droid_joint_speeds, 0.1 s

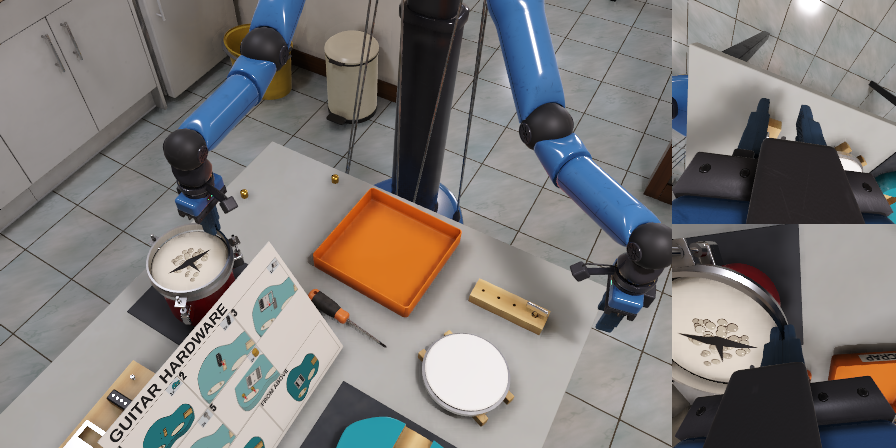R joints -11 53 45 0 -98 96, 699 -100 160, -1 0 -100, -100 -7 1, 3. L joints 50 41 59 0 -101 52, 458 662 117, 0 -1 -100, 98 20 0, 34. Torso joints 725. Base. Camera 1180 552 1100, -51 -36 -78, -53 84 -3

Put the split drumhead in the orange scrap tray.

[0.00, -0.01, 0.26, 0.00, -0.23, 0.00, 1.00, -0.19, -0.19, 0.31, -0.19, -0.05, -0.11, 0.64, 0.000, 0.000, 0.000, 0.00]
